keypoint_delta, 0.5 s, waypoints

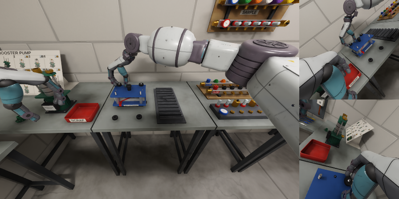R -187 293 548, -3 100 0, -95 -3 32, 43, tips 21 18 153, 34 81 155, 9 82 154. L -354 232 257, 0 100 1, -27 1 -96, 60, tips 21 -18 153, 30 -98 154, 5 -98 154. Base. Head -1 37. Camera 1230, 0 61 79, 100 0 0

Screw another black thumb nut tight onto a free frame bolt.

R500502500476499509523500493t501519498i499490498m500492497 L500500500498501496501501505t500500500i500499500m500500500 B500500500 E500500
